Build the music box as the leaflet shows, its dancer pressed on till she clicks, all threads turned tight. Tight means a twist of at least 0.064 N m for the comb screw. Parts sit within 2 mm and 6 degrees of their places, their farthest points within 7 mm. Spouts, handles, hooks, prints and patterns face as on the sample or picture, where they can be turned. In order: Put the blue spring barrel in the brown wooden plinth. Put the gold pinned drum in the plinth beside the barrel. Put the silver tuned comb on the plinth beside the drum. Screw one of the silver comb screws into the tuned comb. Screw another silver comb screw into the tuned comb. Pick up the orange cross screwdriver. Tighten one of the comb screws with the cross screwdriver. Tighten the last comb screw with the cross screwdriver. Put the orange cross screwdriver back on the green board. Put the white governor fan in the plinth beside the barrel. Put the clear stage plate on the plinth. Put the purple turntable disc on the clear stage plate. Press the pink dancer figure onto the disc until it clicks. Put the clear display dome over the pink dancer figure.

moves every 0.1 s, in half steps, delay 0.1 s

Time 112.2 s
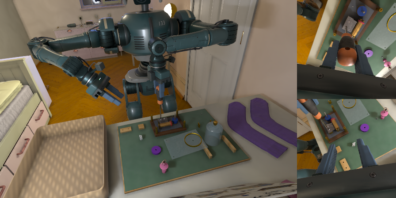C533 R466593392571570495493500400042e369547443 L506598410501600499547499412030e577542431

L500498500
L500494500502492501500
L500494500500456500500
L501496498500416500500e502490501
L501498498500398500500
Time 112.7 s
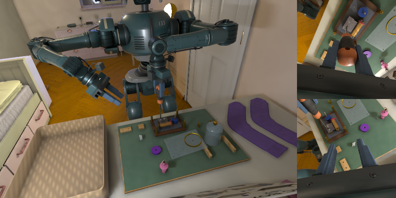C533 R466593391571570495493500400042e369547443 L506598410501600500559500419030e577541431

L503500499500392500500
L503500499500392500500
L503500499498392499500
L501500498498392499500e499484502
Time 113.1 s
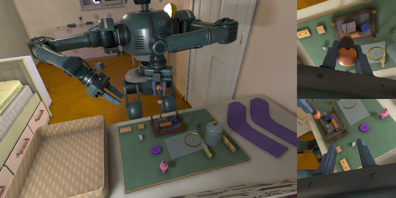C533 R466593391571570495493500400042e369547443 L506598410500600501599500485030e577540431

L500500500500392500500
L502498501500394500500
L503498502500394500500
L501500503498392499500
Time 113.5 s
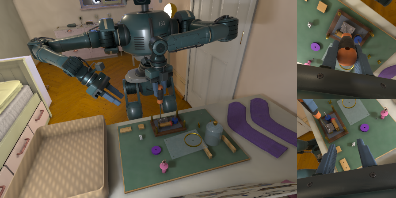C533 R466593391571570495493500400042e369548443 L506597410500600501580499560030e577538431

L501500503498392499500
L501500503500392500500
L501500503499392502500
L499500502498392499500
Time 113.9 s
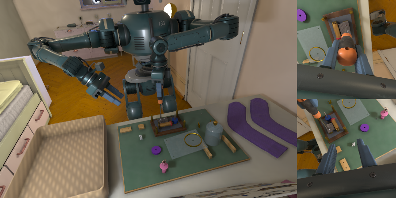C533 R466593391571570495493500400042e369548443 L507597410500600501512499599030e577536432

L499500502498394499500e499484502
L499500502500392500500
L500500500500392500500
L498498499500392500500
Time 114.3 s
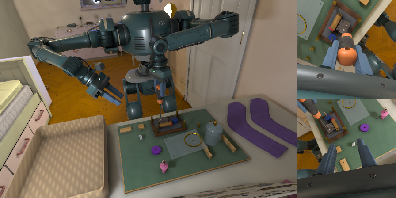C533 R466593391571570495493500400042e369547443 L506598411500600500437500578030e577534432

L497498501498392499500e496482502
L499500502498392499500
L497500501500392500500
L498500499500392500500
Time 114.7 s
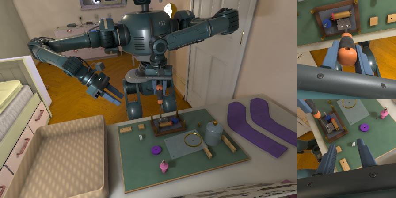C533 R466593391571570495493500400042e369548443 L506598411500600500400500509030e576531432

L498500499500400500500
L500500500500438500500
L500498500500478500500
hold
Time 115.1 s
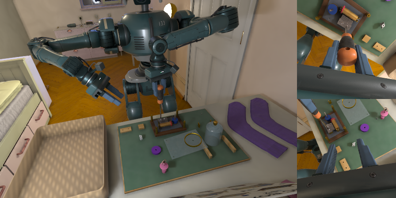C533 R466593391571570495493500400042e369547443 L506598411500600500416500445030e576529433

hold
L498500499
hold
L498502499
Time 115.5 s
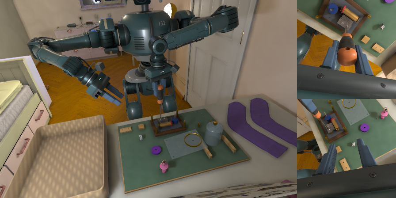C533 R466593391571570495493500400042e369547443 L506597411500600500417500444030e575529433

L500506500
L500508500
L500508500500506500500
L500506500500544500500
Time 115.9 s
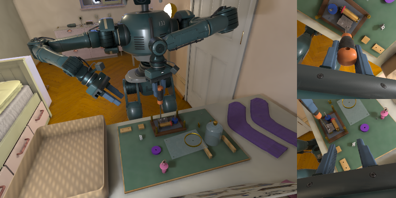C533 R466593391571570495493500400042e369547443 L505598411500600500417500445030e575529432

L502508501500584500500e503506499
L503508499500604500500
L503506499500608500500
L503506499502608501500
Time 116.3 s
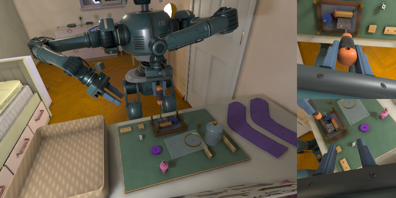C533 R466593392571570495493500400042e369547443 L506598411500600500400500502030e575530432

L503506499502608501500
L503506499500610500500
L503506499500610500500
L504506498502608501500
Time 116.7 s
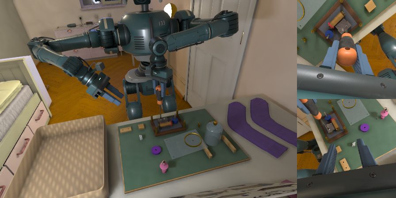C533 R466593392571570495493500400042e369547443 L506598411500600500432500573030e576533432

L502506497502608501500
L501506498500608500500
L501506498500610500500
L499506497500610500500
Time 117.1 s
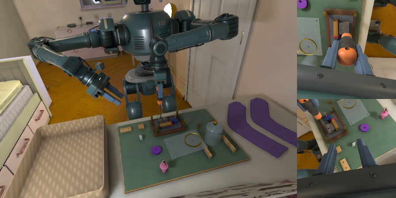C533 R466593392571570495493500400042e369547443 L506598410500600500505500600030e577536432

L499506497502608501500
L499506497500608500500
L498506499500610500500e498504499
L498506499500610500500
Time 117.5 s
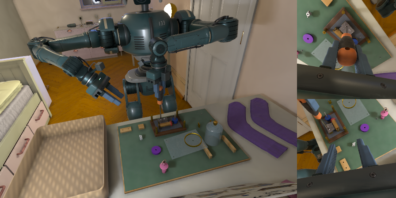C533 R466593392571570495493500400042e369547443 L506598410500600501575499566030e577538431

L498506499502608501500
L498506499502608501500
L498506499502608501500
L498506499499610502500
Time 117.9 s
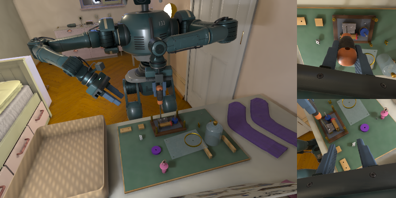C533 R466593392571570495493500400042e369547443 L506598410501600501600499492030e576539431

L499506502499610502500
L499506502502608501500
L498506499502600501500
L500506500500564500500
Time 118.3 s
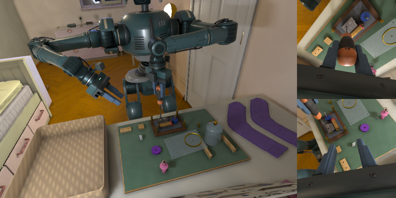C533 R466593392571570495493500400042e369547443 L505598410501600500564500423030e576541431

L500506500499526502500
L500506500
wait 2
L500498500
L500492500500492500500
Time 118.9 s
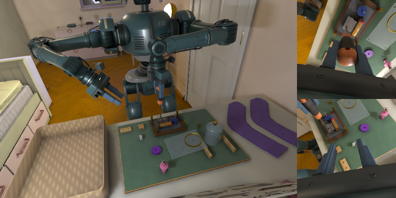C533 R466593392571570495493500400042e369547443 L505598410501600500548500412030e576541431

L501492498500454500500
L501496498500416500500e497486501
L501500498500398500500
L501498498498392499500
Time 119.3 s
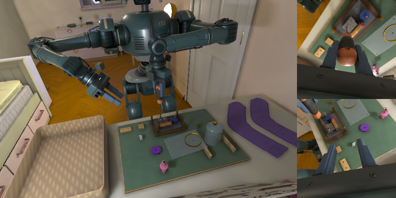C533 R466593391571570495493500400042e369548443 L506598410501600500573500432030e576540431

L502500501498392499500
L502500501500392500500
L503500499499392502500
L503500499500392500500
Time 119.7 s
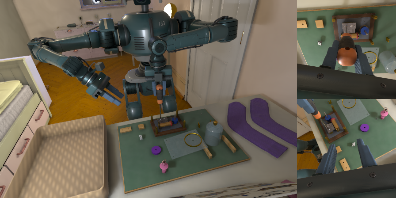C533 R466593391571570495493500400042e369548443 L506597410501600501600499505030e576538431

L502500501500392500500
L502500501498394499500e503486502
L502500501498394499500
L501500503500392500500
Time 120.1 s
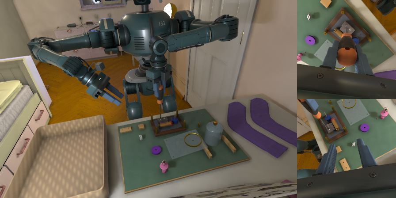C533 R466593391571570495493500400042e369547443 L506597410500600500566500575030e577537432

L501500503500392500500
L499498502500392500500e501486503
L499498502498392499500
L499500502498392499500
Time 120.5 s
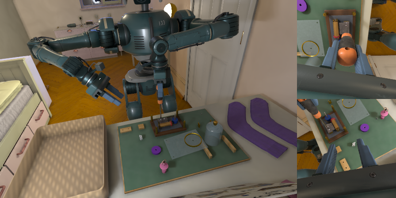C533 R466593391571570495493500400042e369547443 L506597410500600501491499600030e577534432

L499500502500392500500
L499500502500392500500
L499500502498392499500e496480502
L499500502498394499500
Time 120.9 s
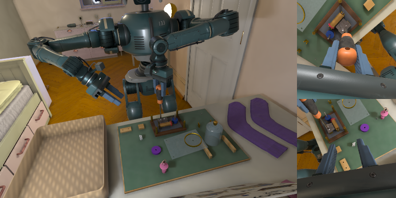C533 R466593391571570495493500400042e369547443 L506597410500600500422499563030e577532432

L498498499499394502500
L498500499500392500500
L498500499500392500500
L498500499498400499500
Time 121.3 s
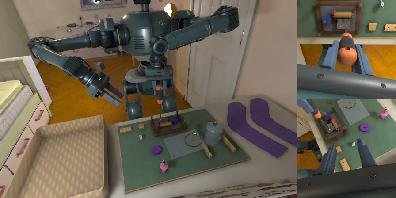C533 R466593391571570495493500400042e369547443 L506597411500600500401499488030e576529433

L500500500500436500500e493484503
hold
hold
hold
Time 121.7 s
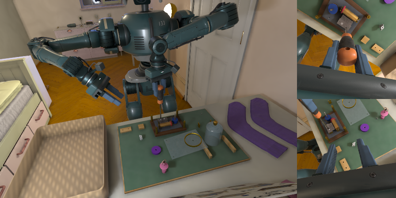C533 R466593391571570495493500400042e369547443 L506598411500600500418500443030e575526433

hold
L499500502
L499502502
L499504502
L500508500
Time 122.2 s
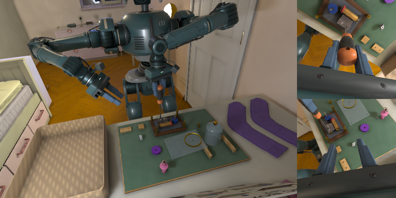C533 R466593391571570495493500400042e369547443 L505598411500600500417500444030e575526433

L500510500500506500500
L500508500500544500500
L502506501500584500500
L502506501502604501500
